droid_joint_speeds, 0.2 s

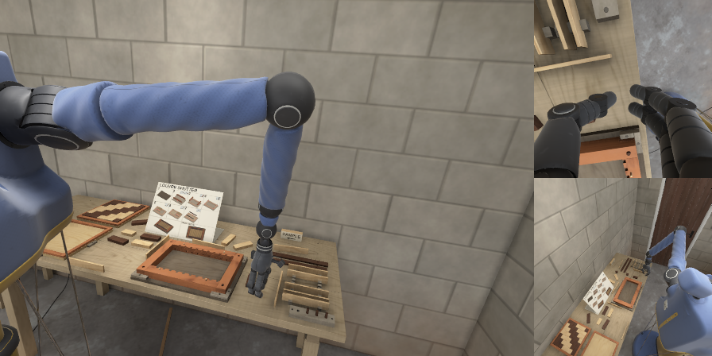R joints 54 113 -111 111 -35 -4 -62, 146 -803 87, -1 1 -100, -82 57 2, 19, tips 0 -22 177, 15 20 178, -15 20 178. Torso joints 919. Base. Camera -637 -641 790, 94 -18 -29, -16 -98 9

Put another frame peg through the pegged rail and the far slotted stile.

[-0.05, -0.01, -0.06, -0.47, 0.09, 0.38, -0.81, 0.88, 0.000, 0.000, 0.000, 0.000, 0.000, 0.000, 0.000, 0.000, 0.000, 0.004, 0.000, 0.000, 0.00]
